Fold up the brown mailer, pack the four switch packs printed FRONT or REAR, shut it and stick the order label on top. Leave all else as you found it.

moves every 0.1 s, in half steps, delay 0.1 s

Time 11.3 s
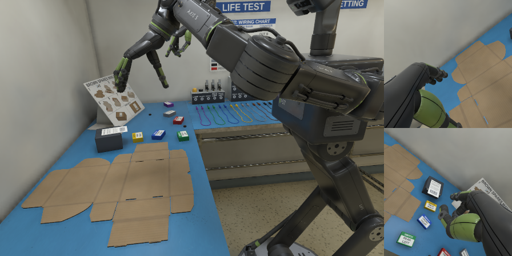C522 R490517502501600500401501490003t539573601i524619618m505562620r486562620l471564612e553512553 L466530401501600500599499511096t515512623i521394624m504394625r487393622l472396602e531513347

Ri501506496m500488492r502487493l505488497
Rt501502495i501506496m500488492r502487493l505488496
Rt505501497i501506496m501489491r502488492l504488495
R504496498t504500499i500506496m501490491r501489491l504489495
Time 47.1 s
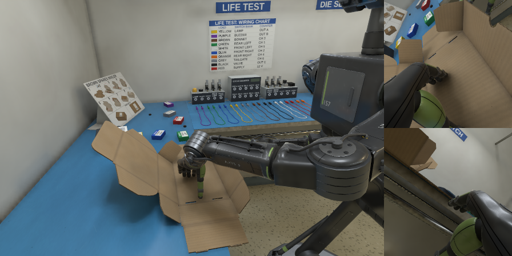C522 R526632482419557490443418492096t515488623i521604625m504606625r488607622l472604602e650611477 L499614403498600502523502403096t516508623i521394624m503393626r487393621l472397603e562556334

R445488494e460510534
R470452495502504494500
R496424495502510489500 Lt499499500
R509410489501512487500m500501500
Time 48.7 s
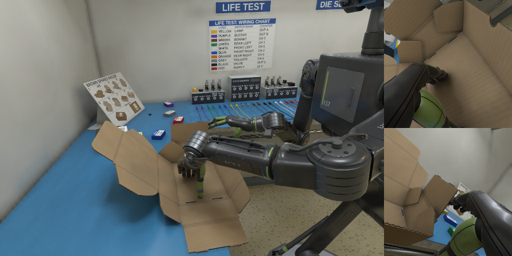C522 R523594452432572515430431517096t515488623i520608623m504606625r488607622l472604602e618615490 L499614403498600502524502403096t515508623i521394624m504393625r487393621l472397603e562556334

R444486484496498481500i502499501e396480500
R439490492496492481500e411474510
R448494493498486485500i501499501e440478512
R463500491499478487500e470488514
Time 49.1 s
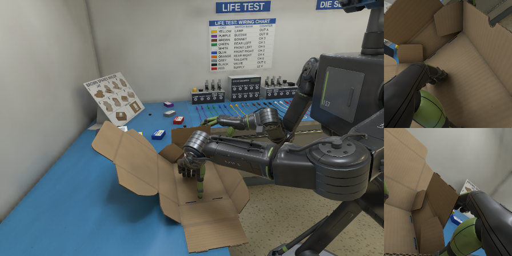C522 R515592446441579514423439518096t515487623i522607624m504606625r488607622l472604602e599611488 L499614403498600502524502403096t516508622i521394624m504394625r487393621l472397603e562555334

R476502490499472490500i500498500e488494519
R488502490500466493500
R493502489500464493500
R496502488501464491500t501502501
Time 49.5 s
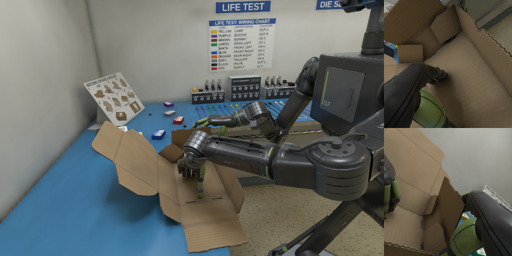C522 R509592444446584502416446502096t515486622i521603625m504606625r488607622l472604602e594609493 L499614403498600502524502403096t515508622i521394624m504394625r487393621l472397603e562556334

R495504485500466488500t500503501i501504498
R496506481500466488500i502506498
R496506483502470489500 Lm501505502
R497502489502482494500t500504502i504507498
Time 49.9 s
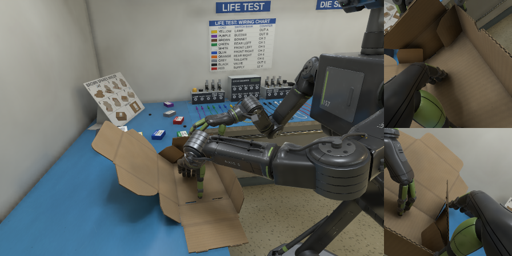C522 R509593440454588488415453478096t515486622i519603625m504606625r488607622l472604602e590603503 L499614403498600502524502403096t515509622i521394624m504394625r487393621l472397603e562556334

Rt500505502i504505498
hold
Rt500506502
Rt500506502i503501500
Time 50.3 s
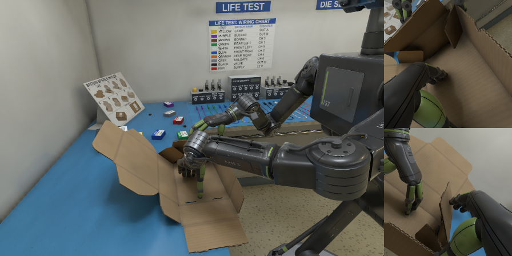C522 R509594440456589487415454474096t515486622i521608623m504606625r488607622l472604602e589603504 L499614403498600502524502403096t515509622i521394624m504394625r487393621l472397603e562556334

Ri503500500
Rt500507502i503499500 L507520493t499494503i500503501m500507501r501504500l500503502
Ri503498500 L510494480500492488500t500481503i500512501m500513500r501513500l500510505
Ri502498501 L513460464509480478500t500482502i500514501m500512500r500513500l500510505
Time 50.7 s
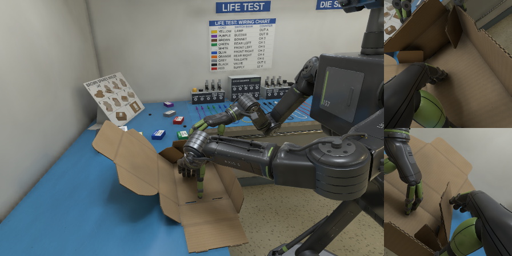C522 R509594440456589486415454474096t515487623i521609623m504606625r488607622l472604602e589603504 L499614403498600502524502403096t515508623i521395624m504394625r487394621l472398603e562556334

R502500494i501494503 L511430448524468470500t501489500i500512500m500511500r500513500l500510504
Ri501490504 L504418437533460466500t500495499i500511500m500512500r500513500l500511502
Ri500489504 L496438431538454462500t500492499i500512500m500512500r500513500l500512501e528496456
Rt500502501i500489503 L485460429539452461500t500489500i500511500m500512500r500512500l500512500
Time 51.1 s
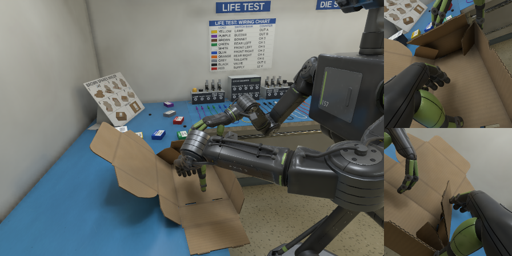C522 R508594439456589486415454474096t515490624i522609623m504606625r488607622l472604602e589603503 L501602393516597519545510411065t515491625i521412626m504410626r488411621l472412609e567554325

Ri500490503 L478476430540452459500t500490500i500511500m500512500r500512500l500511500
Rt500501500i500491502 L477482428542452460500t500491500i500512500m500512500r500512500l500504500
Ri501491502 L477482431542450460500t500498499i500503499m500501499r500505500l500502500
Ri500490502 L479482432540450459500t502482496i500510498m500505499r500504500l500503500
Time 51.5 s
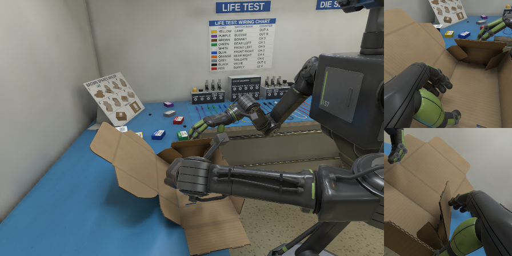C522 R508593439456589486415454474096t515489624i521605624m504606625r488607622l472604602e590603503 L497595379529578555577515438038t515479625i521427626m504426626r488427621l472426609e572557318

Rt499501500i501490503 L482484432540452459500t500499500i500501500m500502500l500504500
Ri500489503 L484484435541452462500t501489497i500508499m500506499
Rt499501500i500489503 L484486435541450462500t499505502i500499501m500501501
L484484435542450460500t500496500i500502500m500501500e537526479
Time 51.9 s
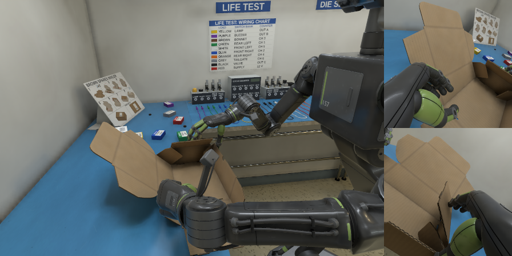C522 R508593439456589486415454474096t515489623i521601625m504606625r488607622l472604602e590603503 L492590366523548584596502473025t516471623i521433625m504430625r488431621l472429609e579561313

Ri501491502 L483486440540452459500t499506502i500497501m500501501e536530485
L481488443539452461500e534522484
Rt500502500i501493501 L476496456542450460500m500501500e530520486
Rt500503500 L470508472542452460500e520518494
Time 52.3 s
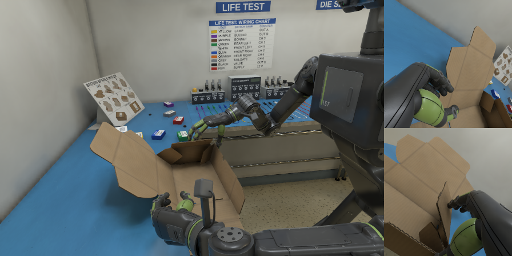C522 R508593439456589486415454474096t515488623i521599626m504606625r488607622l472604602e590603503 L487586352497517599597475507026t515473624i521432625m504431626r488431621l472429609e587566308

Ri501494501 L463522491542452460500
Rt501503501 L452530508539452461500
Ri501493502 L449530532533458466500
Ri501492502 L449516548525468475500
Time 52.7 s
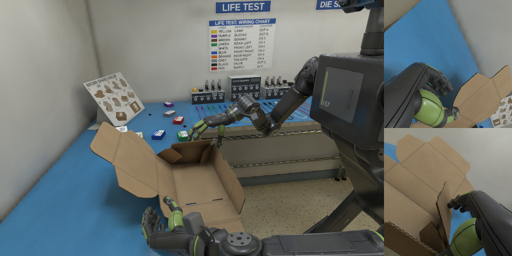C522 R508594439456589486415454474096t515489623i521599626m504606625r488607622l472604602e590603503 L476591349459491591575440528028t515475625i521432625m504432625r488431621l472429609e588568309

L454502561516482486500
L461492563
Rt500503500i500493501 L466488566
L468486562
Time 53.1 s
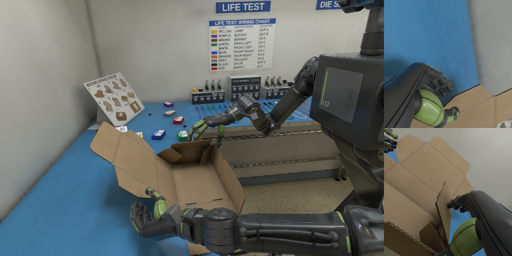C522 R508593439456589486415454474096t516489623i521599626m504606625r488607622l472604602e590603503 L466592360449486585566431529028t515475625i521432625m504432625r488431621l472429609e581567314

Ri500494501 L479488544
L493494519
Rt499502501i500493502
L503498499
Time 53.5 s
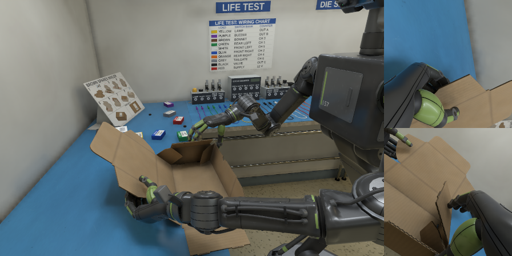C522 R508594439456589486415454474096t516490622i521599626m504606625r488607622l472604602e590603503 L461590369448487585566431530028t515475625i521432625m504432625r488431621l472429609e575565319

hold
hold
Ri501495501
L502498501
Rt499503500i501496500
